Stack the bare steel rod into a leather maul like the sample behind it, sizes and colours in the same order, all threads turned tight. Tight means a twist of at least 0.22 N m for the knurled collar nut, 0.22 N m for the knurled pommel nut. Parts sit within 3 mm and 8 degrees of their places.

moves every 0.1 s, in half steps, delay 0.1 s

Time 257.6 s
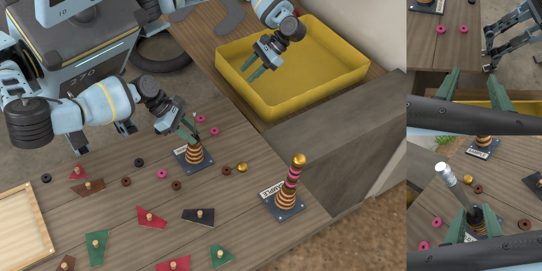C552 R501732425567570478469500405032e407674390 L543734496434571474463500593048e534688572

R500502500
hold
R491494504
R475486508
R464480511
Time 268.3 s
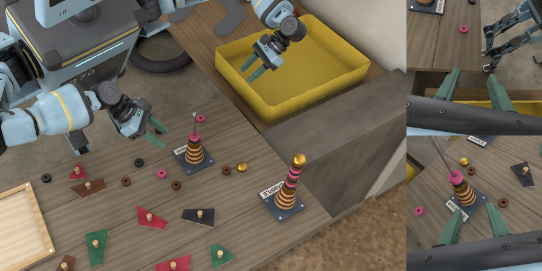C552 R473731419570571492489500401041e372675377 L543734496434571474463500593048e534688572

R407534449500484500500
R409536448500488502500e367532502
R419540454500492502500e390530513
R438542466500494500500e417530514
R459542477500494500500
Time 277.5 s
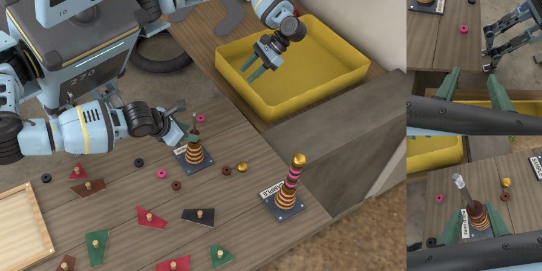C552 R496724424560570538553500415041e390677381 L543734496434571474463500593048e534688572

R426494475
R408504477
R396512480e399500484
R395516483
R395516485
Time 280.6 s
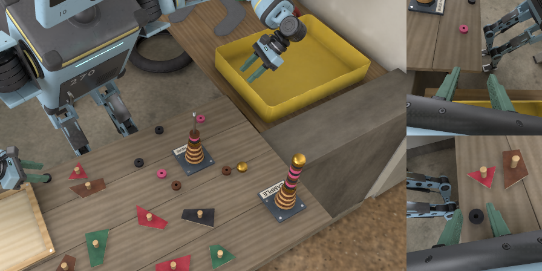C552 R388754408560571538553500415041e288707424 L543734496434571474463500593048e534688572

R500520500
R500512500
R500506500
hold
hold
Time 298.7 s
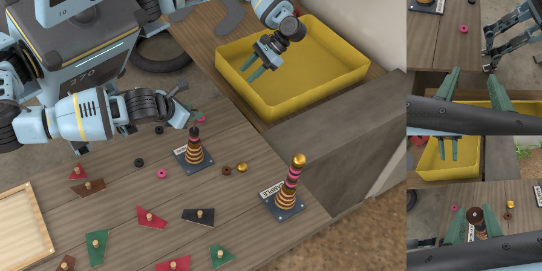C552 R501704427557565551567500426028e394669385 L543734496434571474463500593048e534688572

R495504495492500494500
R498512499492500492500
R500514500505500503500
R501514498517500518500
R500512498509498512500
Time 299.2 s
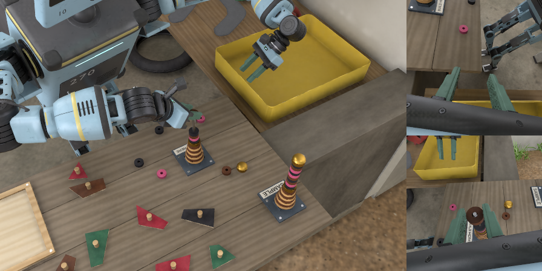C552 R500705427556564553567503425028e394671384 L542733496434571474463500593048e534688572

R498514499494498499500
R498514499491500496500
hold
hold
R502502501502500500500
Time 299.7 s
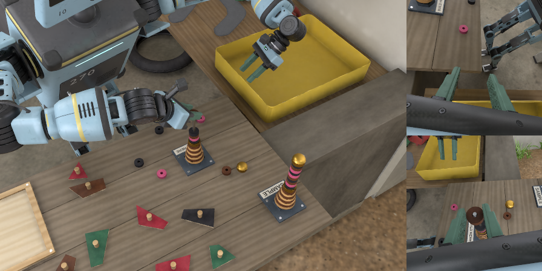C552 R500705427557564551567500426028e394671384 L542734496434571474463500593048e534688572

R503494503505500495500
R500492500505500495500
R495494495504500499500
R497504497508500506500
R500512498510500508500
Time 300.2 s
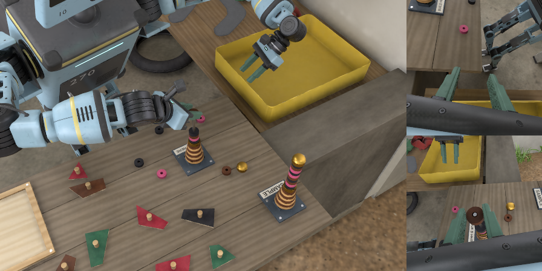C552 R500704427558561554567503426028e393673383 L542733496434571474463500593048e534688572

R500514500497500495500
R498510500482500484500
R496512501488500493500
R500512498501500506500
R501514496506500509500
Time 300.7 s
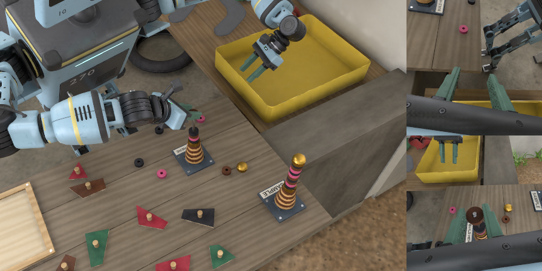C552 R500705427561560552567497426028e392673383 L542733496434571474463500593048e534688572

hold
hold
R500506500
R502500501500500502500
R503498503
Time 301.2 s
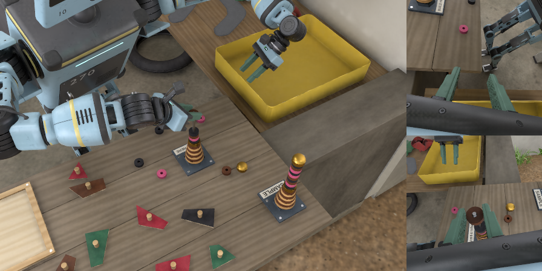C552 R500705427560560554567500425028e392674383 L543734496434571474463500593048e534688572

R502496501
hold
hold
hold
R500504502
R500506502
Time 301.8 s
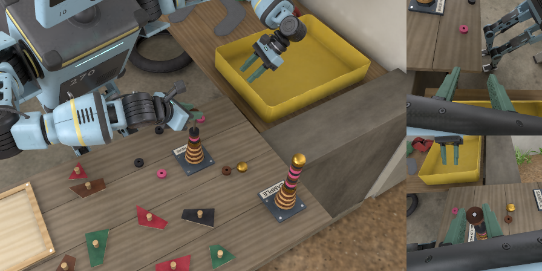C552 R501704427560560554567500425028e393673383 L543733496434571474463500593048e534688572

R500506500
R500504498
R500504500
R502506501
R502508500
R500510500e500494502
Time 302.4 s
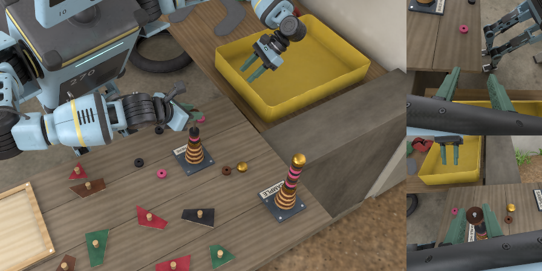C552 R501705427560559554567500425028e393674383 L542733496434571474463500593048e534688572

Re500494502
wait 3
R500506500
R500504500
R502504500
R501502498
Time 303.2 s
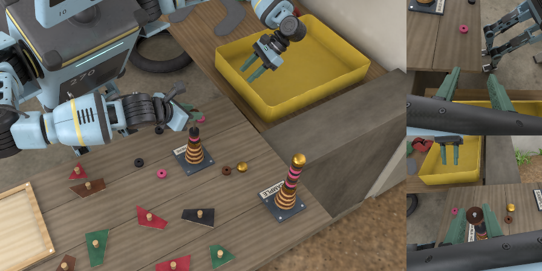C552 R501705427560559554567500425028e393673383 L543734496434571474463500593048e534688572

hold
R501504498
R500504500
R500506502
hold
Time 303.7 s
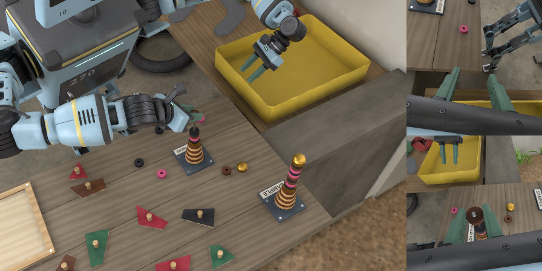C552 R501706427560560554567500426028e393673383 L543733496434571474463500593048e534688572

R500502500
hold
hold
R500512500
R500526502
R500542502
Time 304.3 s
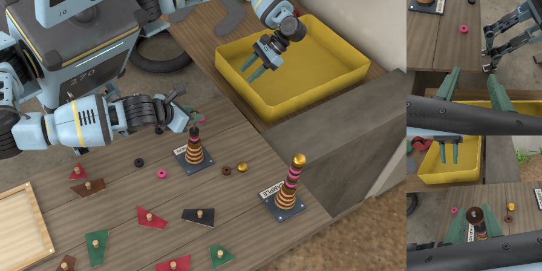C552 R501708427560560554567500425028e393675383 L543733496434571474463500593048e534688572

R500550500
R500550500
R500542502
R500534502
R500524500
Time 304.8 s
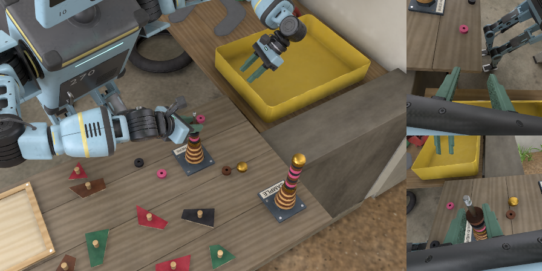C552 R501720427560560554567500425028e394681381 L543734496434571474463500593048e534688572

hold
hold
hold
R500506502498498500513
hold
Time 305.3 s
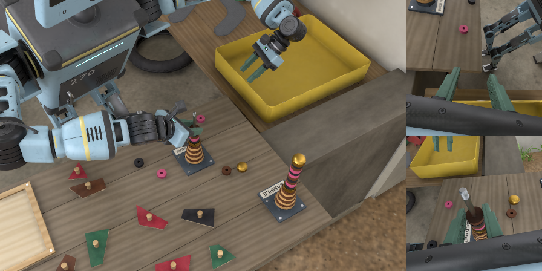C552 R501722427560559554567500426033e394682381 L543734496434571474463500593048e534688572

R500502500500500500500
hold
R492494494
R484488483
R473482474
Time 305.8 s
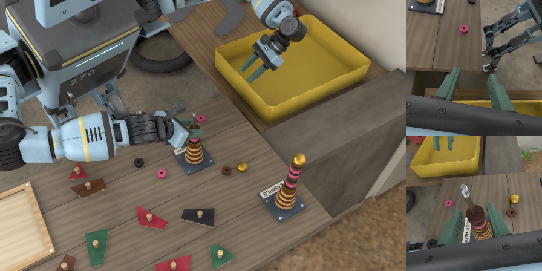C552 R499721426560559554567500426041e392682380 L543734496434571474463500593048e534688572

R466480469499500502500
R461490468
R458510471497500505500e458494490
R452538473495500505500e458500490
R446556472494500508500
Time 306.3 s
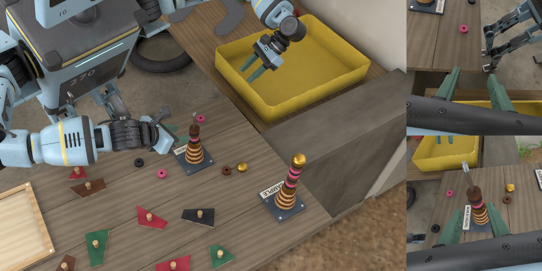C552 R488722418558562552567500426041e381680377 L543734496434571474463500593048e534688572

R441568471492500508500
R440572474492500508500
R447572476494500508500
R460568481496500507500
R474558488497498505500
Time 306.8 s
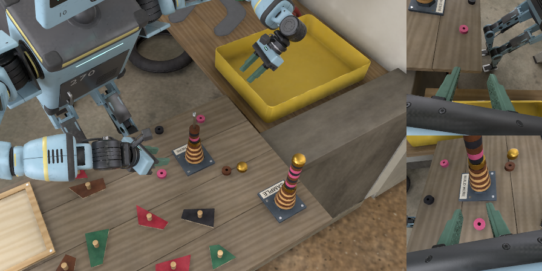C552 R474740411554569548567500425041e370686375 L542733496434571474463500593048e534688572

R486546495497498503500
R495530497
hold
hold
hold
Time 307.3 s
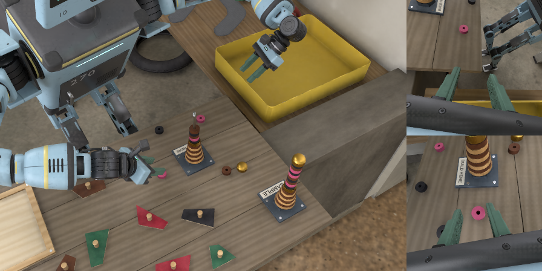C552 R472747411553571548567500426041e370689375 L543734496434571474463500593048e534688572

R510518506
R519536512e525508502
R517544512
R512540507
R505532503
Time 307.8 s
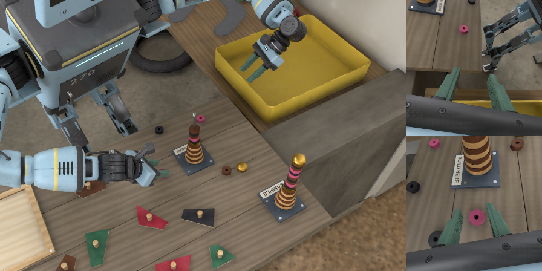C552 R476755413552571547567500426041e375692375 L543734496434571474463500593048e534688572

R500518500
R500510500
R500506500
R500504500
hold
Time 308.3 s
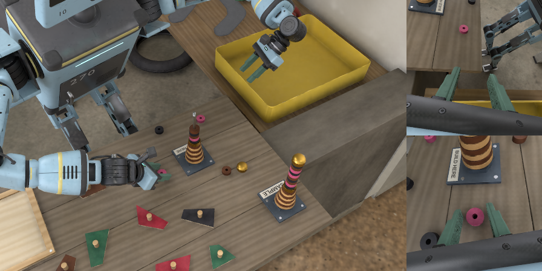C552 R476758413553571547567500426041e376694375 L543734496434571474463500593048e534688572

R500500500500502500478
hold
hold
hold
hold
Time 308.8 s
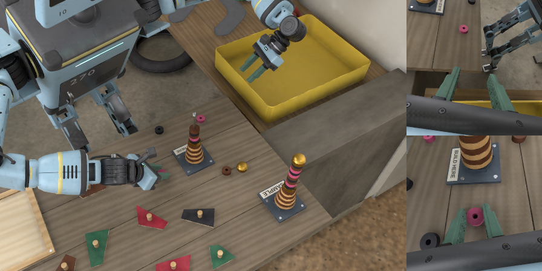C552 R476758413553571547567500425028e376694375 L543734496434571474463500593048e534688572

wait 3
R500482500
R500460500
R504438501
R509424504
R518412506e510452506
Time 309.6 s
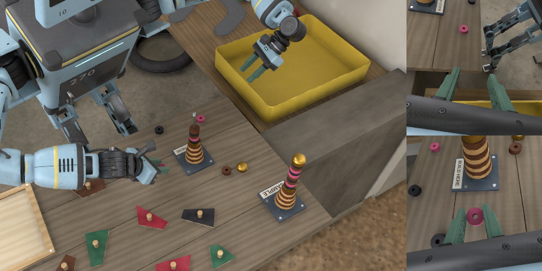C552 R477746413553571547567500425028e374688375 L543734496434571474463500593048e534688572

R525408510e517448510
R530404511
R530408511
R531404509
R530406511
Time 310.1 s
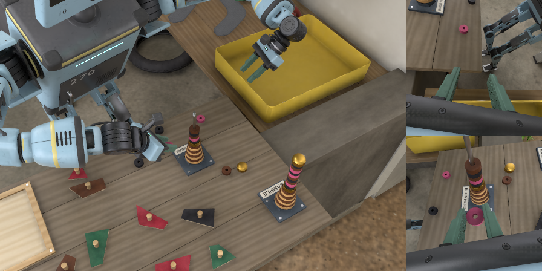C552 R484721416553571547567500426028e380676378 L543733496434571474463500593048e534688572

R532408513e530454521
R532414515
R533432519
R532452523500500500500
R528474522
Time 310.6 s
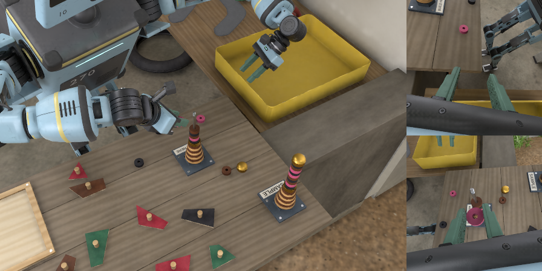C552 R493701420553571547567500426028e388666384 L543733496434571474463500593048e534688572

R523488517
R513496509
hold
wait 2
R500500500
R508500506503500497500
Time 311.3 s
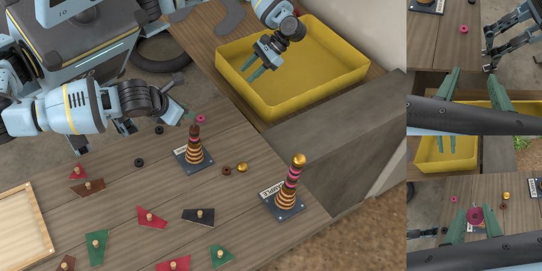C552 R496699422553571547567500426028e391665385 L543734496434571474463500593048e534688572

R521500519508500492500
R527502524510500489500
R521502519508500492500
R514502513505500495500
R505506505
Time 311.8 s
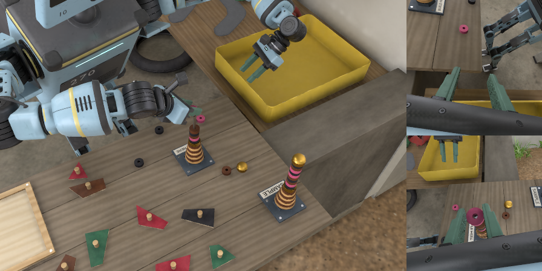C552 R501700427557564551567500426028e394669385 L543734496434571474463500593048e534688572

R500510502
R500514500
R498516499
R495518497
R495516495503500503500
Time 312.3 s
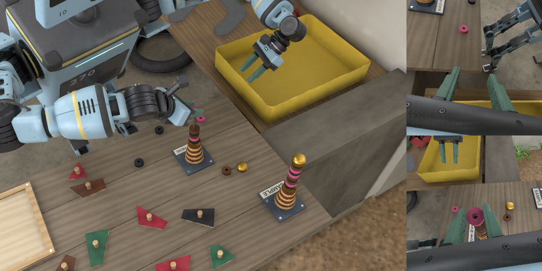C552 R501703427557564552567500426028e394671384 L543734496434571474463500593048e534688572

R499514496508500506500
R500510498502498501500
R498508500489498490500e492488500
R498504500487500489500
R500502500498502499500
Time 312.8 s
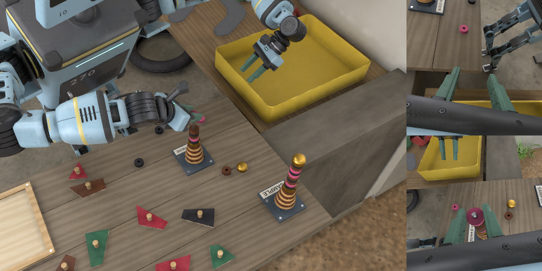C552 R500706427558563551567497426028e393670384 L543733496434571474463500593048e534688572

R500504500506500507500
hold
hold
hold
R502518501494500508500
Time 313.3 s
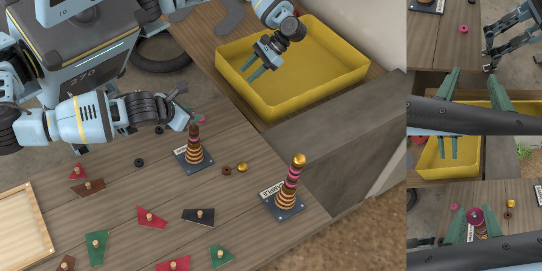C552 R500706427557564552567500426028e394671384 L543734496434571474463500593048e534688572

R507536502487500514500
R505548503488502511500
R500552502
R498542500500500500500
R500526498
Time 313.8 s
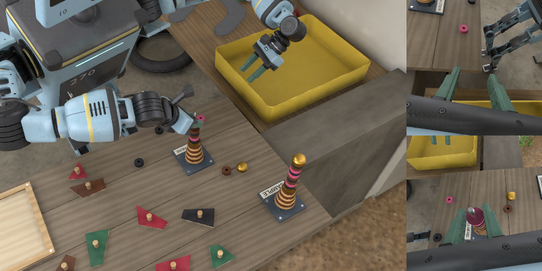C552 R501717427552571547567500426028e398672385 L543734496434571474463500593048e534688572

hold
hold
hold
hold
R500506500500500502513
hold
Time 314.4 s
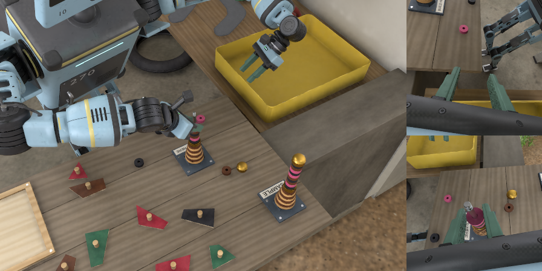C552 R501718427553570547567500426028e398673385 L543734496434571474463500593048e534688572

R502502501500500500500
hold
R492494494
R479486482
R470480472
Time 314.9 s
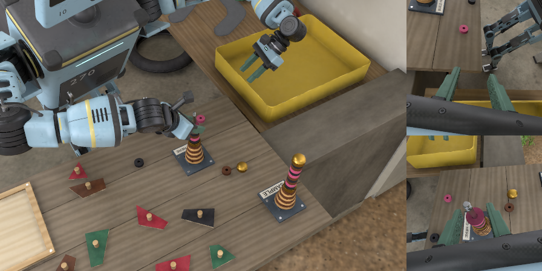C552 R500718426552571547567500426041e396673384 L543734496434571474463500593048e534688572

R466480471
R457492476
R442514483e444496483
R427534489e431502480
R419548495
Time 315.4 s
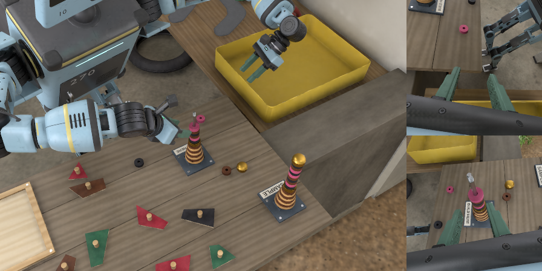C552 R488718420553571547567500426041e382672380 L543734496434571474463500593048e534688572

R416556500
R416560502
R416560502
R418560502
R426560502
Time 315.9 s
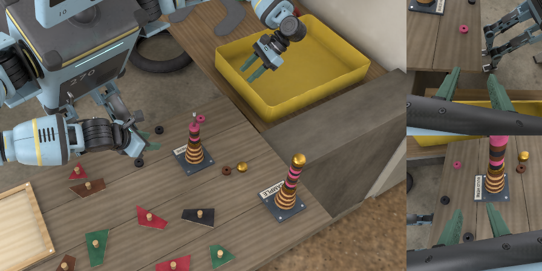C552 R465733421553570547567500426041e362679376 L543734496434571474463500593048e534688572

R443558502
R461552501e473518498
R480542501
R492528500
hold
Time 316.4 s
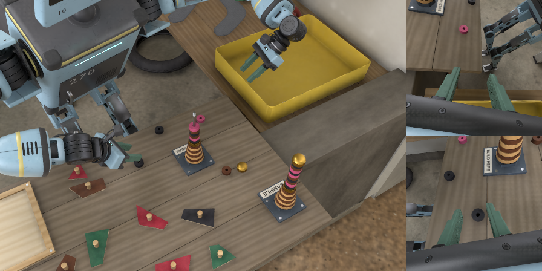C552 R454746421553571547567500426041e355684375 L543734496434571474463500593048e534687572

hold
hold
hold
R512518505
R519536512
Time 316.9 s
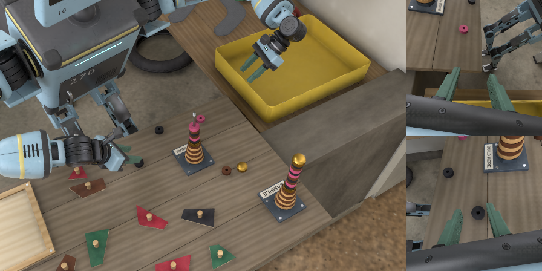C552 R454748422553571547567500426041e356685375 L542733496434571474463500593048e534687572

R517542512
R510538508
R503530503
R502520500
R500512500
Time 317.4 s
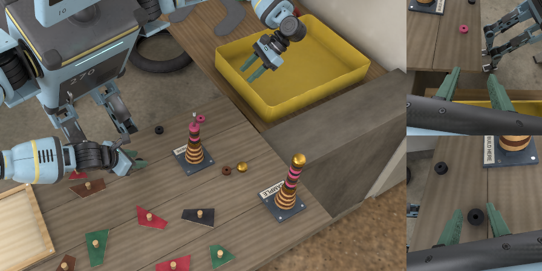C552 R457757423552571547567500426041e362688374 L543733496434571474463500593048e534687572

R500506500
R500502500
hold
R500500500500500500478
hold
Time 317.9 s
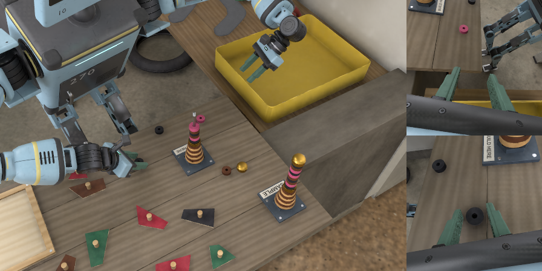C552 R457758423552571547567500426037e362689374 L543734496434571474463500593048e534687572

hold
hold
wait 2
R500478500e498484500
R502456500e490472502
R510440498
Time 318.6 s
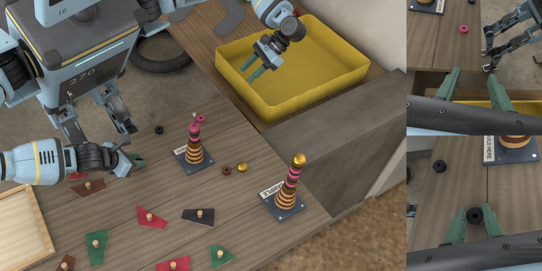C552 R457755423553571547567500426028e361686375 L543734496434571474463500593048e534688572

R520430497
R538420495
R556410492
R564408492e544458510
R566408490
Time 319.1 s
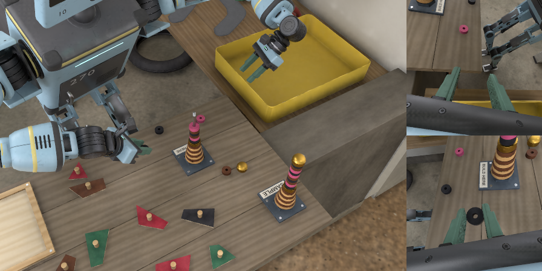C552 R467734422552571548567500426028e367677376 L543734496434571474463500593048e534688572

R566406490
R564408490
R564410492
R565416496
R563430503
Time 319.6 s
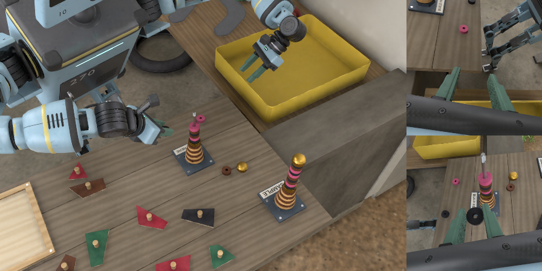C552 R484709419552571548567500426028e381669381 L543734496434571474463500593048e534688572

R556446511e552472526
R543468514
R529486516
R515496509
hold
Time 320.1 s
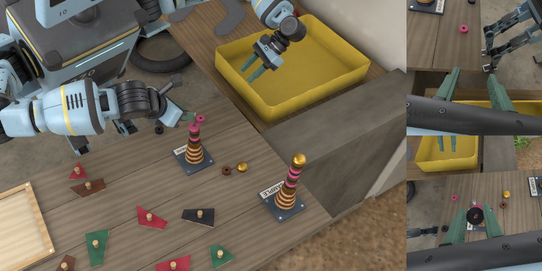C552 R496699422552571548567500426028e391665385 L543734496434571474463500593048e534688572

hold
hold
R514502513505500495500
R525502525508500490500
R525502525508500490500
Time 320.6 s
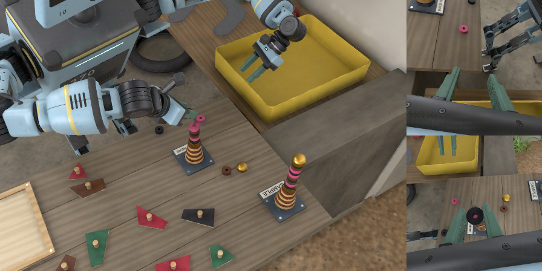C552 R499699425555567550567500426028e393666385 L543734496434571474463500593048e534688572

R516502517506500492500
R509504510
R503508503
R500512500
R500516500
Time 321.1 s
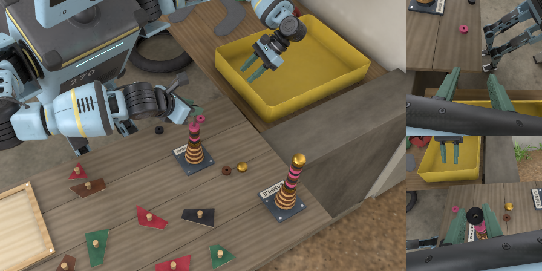C552 R501701427557564551567500426028e394669385 L543734496434571474463500593048e534688572

R498518499
R495516495502500501500
R497514495505500505500
R499514496508500506500
R500510500497500497500
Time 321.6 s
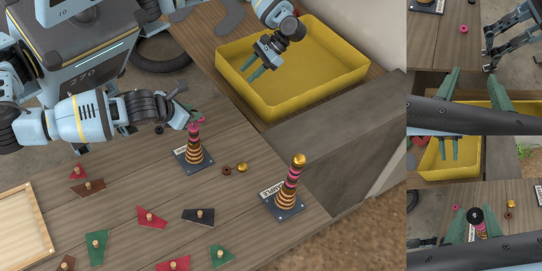C552 R500705426555564554567504426028e394672384 L543734496434571474463500593048e534688572

R499506502486500487500
R498502500492500494500
R500502498503500503500
R502502500505500505500
R500502500
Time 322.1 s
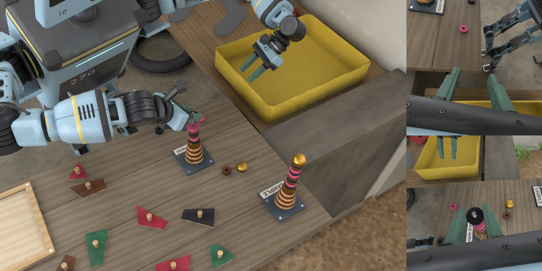C552 R500706426557564552567500426028e394672384 L543734496434571474463500593048e534688572

hold
hold
hold
hold
R502514501492500508500
R505528503485500516500
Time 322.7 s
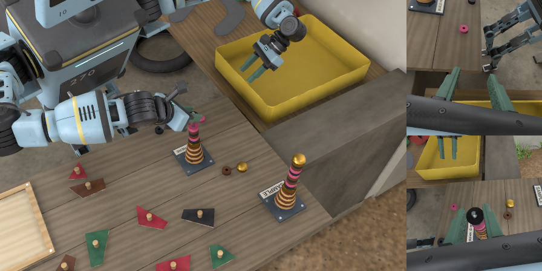C552 R500707426557564551567500426028e394671384 L543734496434571474463500593048e534688572

R505536505e520482516
R502538501e509500504
R500532500e503512497
R500522498500500500500e503512497
R500512500e501508498
